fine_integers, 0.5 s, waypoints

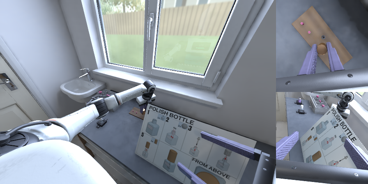R 364 -1 275, 29 85 -44, 96 -24 16, 128. L 583 347 67, 11 20 -97, 92 -39 2, 26. Base. Camera 141 54 590, 66 51 -55, 61 -79 0
36405,-109,27484,-17281,-14976,-12312,12800,58337,34675,6732,-25091,-16752,-3040,2582,0,0,0

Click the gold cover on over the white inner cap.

36380,-84,27491,-17291,-14980,-12312,12800,42542,44816,12403,-26526,-14957,-3162,29,-1,1,0
